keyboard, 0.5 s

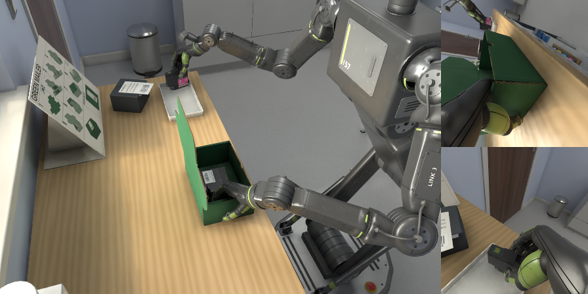R -181 768 1315, -36 90 -25, -56 1 83, 30, tips 16 25 124, 21 70 125, 4 71 125, -12 73 122, -27 75 109. L 3 816 642, -54 83 -15, 28 1 -96, 5, tips 14 -38 124, 21 -58 124, 4 -58 125, -12 -57 122, -28 -58 109. Base. Camera 1641, -1 66 75, 100 1 0

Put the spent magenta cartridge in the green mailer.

R> s1 z5 thumb 0 -5 0 index 0 2 0 middle 0 1 0 L> x5
